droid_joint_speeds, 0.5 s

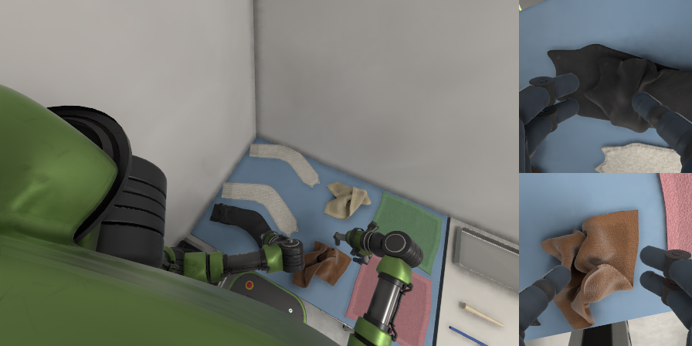R joints 2 -13 113 40 -92 103, 387 -159 932, 0 0 -100, -18 -98 0, 58, tips 0 -38 145, 12 37 146, -12 37 146. L joints -52 -17 102 -36 -104 -64, 271 77 850, 0 0 -100, 40 92 0, 44, tips 0 31 145, 12 -30 147, -12 -30 147. Torso joints 767. Base. Head 29 60. Camera 91 31 1757, 44 24 -86, 48 -88 0

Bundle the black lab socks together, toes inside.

[0.00, 0.01, -0.01, 0.01, 0.00, 0.00, 0.54, 0.000, 0.000, 0.000, 0.000, 0.000, 0.000, 0.000, 0.000, 0.000, 0.00, 0.03, -0.15, 0.01, 0.10, 0.07, 0.65, 0.000, 0.000, 0.000, 0.000, 0.000, 0.000, 0.000, 0.000, 0.000, 0.000, 0.000, 0.000, 0.000, 0.00, 0.00]
